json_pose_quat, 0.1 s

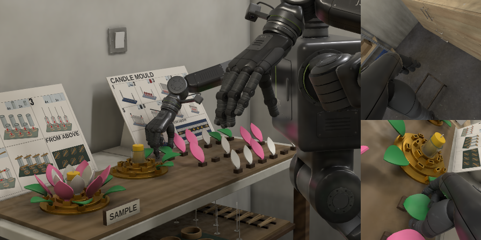R 345 -474 32, -1 2 -100, 70 71 0, 24, tips 15 20 125, 15 74 126, 6 44 74, -10 40 66, -21 39 60. L 243 423 317, 0 0 -100, -87 -50 0, 96, tips 15 12 123, 21 -106 124, 4 -106 125, -13 -107 122, -28 -104 102. Base. Camera 436 1410 504, -8 -98 -19, -100 8 -3
{"right": {"position": [0.345, -0.474, 0.032], "rotation": [0.010, -0.378, -0.926, -0.005], "gripper": 0.024, "thumb": [0.015, 0.020, 0.125], "index": [0.015, 0.074, 0.126], "middle": [0.006, 0.044, 0.074], "ring": [-0.010, 0.040, 0.066], "little": [-0.021, 0.039, 0.060]}, "left": {"position": [0.243, 0.423, 0.317], "rotation": [0.001, -0.865, 0.501, 0.000], "gripper": 0.096, "thumb": [0.015, 0.012, 0.123], "index": [0.021, -0.106, 0.124], "middle": [0.004, -0.106, 0.125], "ring": [-0.013, -0.107, 0.122], "little": [-0.028, -0.104, 0.102]}, "base": [0.000, 0.000, 0.000]}

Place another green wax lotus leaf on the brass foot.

{"right": {"position": [0.343, -0.472, 0.032], "middle": [0.007, 0.044, 0.074], "ring": [-0.010, 0.040, 0.067]}, "left": {"position": [0.242, 0.423, 0.317]}}
